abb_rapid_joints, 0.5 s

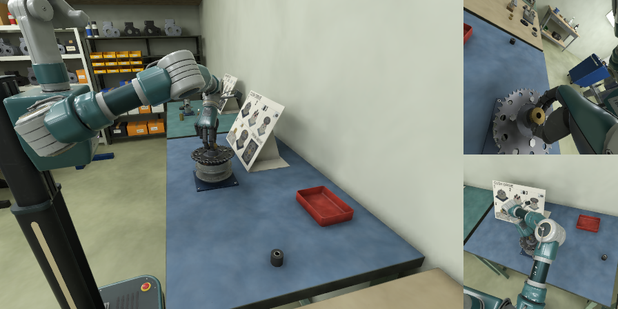R joints 110 6 -113 78 -61 111 7, 493 -1 148, 0 1 -100, -52 -85 -1, 28, tips 16 25 124, 24 69 125, 6 68 125, -10 42 56, -22 41 51. Torso joints 670. Base. Camera 310 -816 480, 28 87 -41, 95 -32 -3
MoveAbsJ [109.9,5.8,-112.7,77.8,-61.3,111.3,6.5], vmax, fine, tool0;
g_MoveTo 28.5;
Set_thumb [15.6,25.1,123.8];
Set_index [23.9,69.1,125.2];
Set_middle [6.4,68.0,124.7];
Set_ring [-9.8,42.2,56.1];
Set_little [-21.8,41.4,51.3];
Set_torso [670.4];
Set_base [0.0,0.0,0.0];

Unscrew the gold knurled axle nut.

MoveAbsJ [117.5,11.7,-114.0,104.5,-90.4,96.6,-37.6], vmax, fine, tool0;
g_MoveTo 13.6;
Set_thumb [15.2,40.7,119.8];
Set_index [23.1,61.4,123.0];
Set_middle [6.1,62.1,122.5];
Set_ring [-10.7,43.2,56.1];
Set_little [-21.3,41.0,51.9];
Set_base [0.0,-0.1,0.0];
